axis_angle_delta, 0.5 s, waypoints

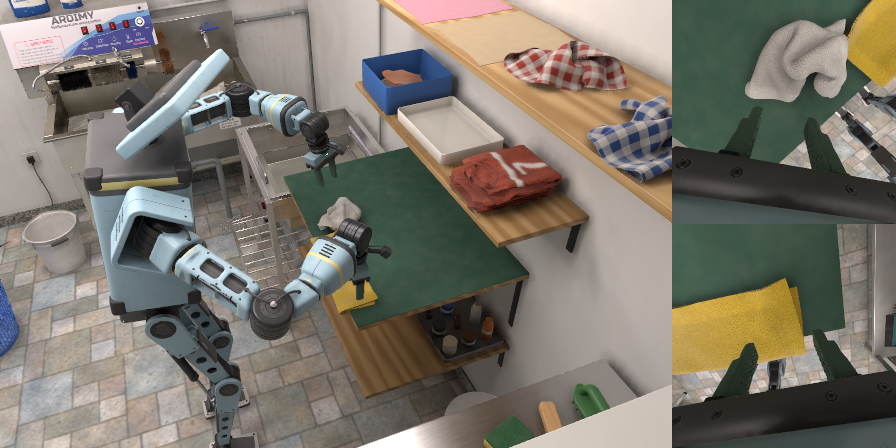R 479 -303 960, 1 8 -100, -1 -100 -8, 64. L 534 132 1034, 14 -1 -99, -87 -48 -12, 49. Base. Camera 152 -1346 2092, 20 74 -64, 95 -30 -5

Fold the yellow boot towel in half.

right position: 0.3 0.0 -5.8; rotation: -0.92 0.28 -0.29 0.1
left position: 0.0 0.0 0.0; rotation: 0.34 0.89 -0.30 0.1
base: 0.0 0.0 0.0
